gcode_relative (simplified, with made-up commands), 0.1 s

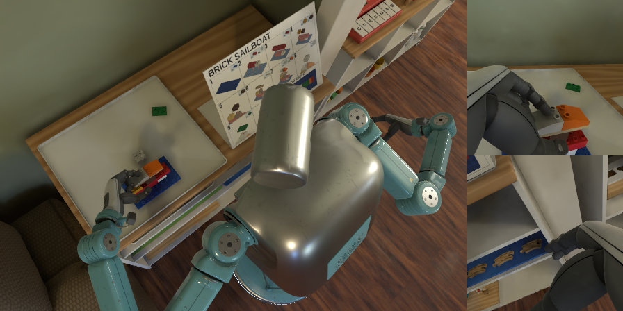R 77 -421 738, 26 79 -55, 76 -52 -40, 96, tips 15 -12 123, 21 106 124, 4 106 125. L 431 289 902, -5 -76 -64, -100 8 -2, 22, tips 15 -20 124, 17 -72 125, 6 -44 74. Base. Camera 99 328 1823, 22 -29 -93, -69 -72 6

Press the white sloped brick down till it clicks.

T2 G91 G1 X0.1 Y0.4 Z1.0 A-0.1 B0.1 C-0.3 S24.1
T2 M100 (index) -0.7 -1.2 0.4
